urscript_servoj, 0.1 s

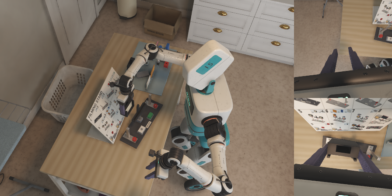R joints 104 16 -91 75 -77 97 91, 511 -64 231, -1 0 -100, -53 -85 0, 95. L joints 138 80 -97 102 -79 102 13, 430 428 381, 43 -8 -90, -20 -98 -1, 39. Torso joints 334. Base. Camera 507 923 1780, -7 -56 -83, -100 10 2
servoj([1.8165, 0.2870, -1.5848, 1.3134, -1.3521, 1.6872, 1.5924]) # right
rq_move(65) # right
servoj([2.4015, 1.3983, -1.6973, 1.7856, -1.3734, 1.7754, 0.2274]) # left
rq_move(178) # left
set_torso([0.334])
set_base([0.000, 0.000, 0.0000])

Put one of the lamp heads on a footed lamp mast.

servoj([1.8060, 0.1066, -1.5861, 1.1648, -1.3605, 1.6681, 1.6481]) # right
rq_move(85) # right
servoj([2.4015, 1.3993, -1.6971, 1.7859, -1.3723, 1.7750, 0.2270]) # left
